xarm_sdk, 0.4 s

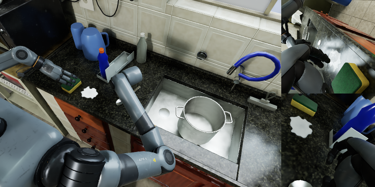R 516 -37 918, 0 -1 -100, 43 90 -1, 12, tips 18 26 108, 26 66 109, 6 43 75, -13 40 67. L 423 236 952, 50 -5 -87, 8 100 -1, 86, tips 17 5 124, 28 -98 125, 6 -98 125, -17 -98 121. Camera 51 -378 1654, 55 25 -80, 46 -89 4
right.set_servo_cartesian([516.0, -37.0, 917.7, -179.6, 0.4, 154.8])
right.set_gripper_position(110)
right.move_thumb(17.5, 25.9, 107.8)
right.move_index(25.7, 66.3, 109.1)
right.move_middle(5.6, 43.5, 75.2)
right.move_ring(-13.1, 40.2, 66.7)
left.set_servo_cartesian([422.9, 235.8, 951.5, -179.6, 29.9, 175.6])
left.set_gripper_position(761)
left.move_thumb(17.0, 4.6, 123.7)
left.move_index(28.2, -97.9, 125.1)
left.move_middle(5.6, -97.8, 124.5)
left.move_ring(-17.2, -98.1, 121.0)

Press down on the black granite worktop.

right.set_servo_cartesian([531.2, -81.5, 883.6, -179.6, 0.4, 157.0])
right.move_thumb(17.5, 25.8, 107.9)
right.move_index(25.6, 66.1, 109.3)
right.move_middle(5.6, 44.1, 74.8)
right.move_ring(-13.1, 40.3, 66.8)
left.set_servo_cartesian([441.4, 232.1, 908.7, -179.5, 29.9, 175.7])
left.move_thumb(17.1, 4.6, 124.0)
left.move_index(28.2, -98.1, 125.1)
left.move_middle(5.6, -98.0, 124.5)
left.move_ring(-17.6, -97.7, 121.1)
